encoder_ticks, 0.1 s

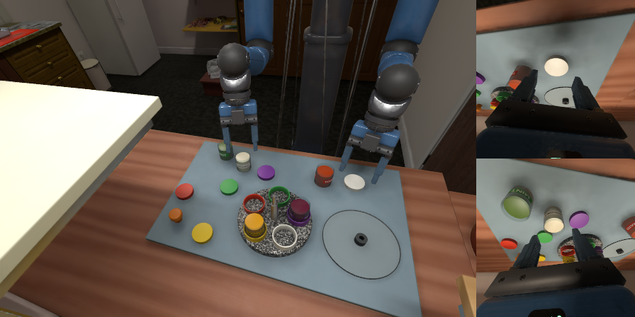R joints -4 -3 119 5 -97 -13, 470 -171 100, 32 11 -94, -32 95 0, 64. L joints -10 -6 115 3 -89 -7, 459 137 63, 32 -10 -94, 30 95 0, 68. Torso joints 785. Base. Camera 920 16 553, -64 -29 -72, -31 94 -10
2005,2012,3402,2104,949,1898,64,1932,1979,3356,2076,1033,1968,68,785,0,0,2048

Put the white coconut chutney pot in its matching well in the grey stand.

2006,2012,3396,2104,955,1896,64,1931,1980,3355,2076,1033,1968,68,785,0,0,2048
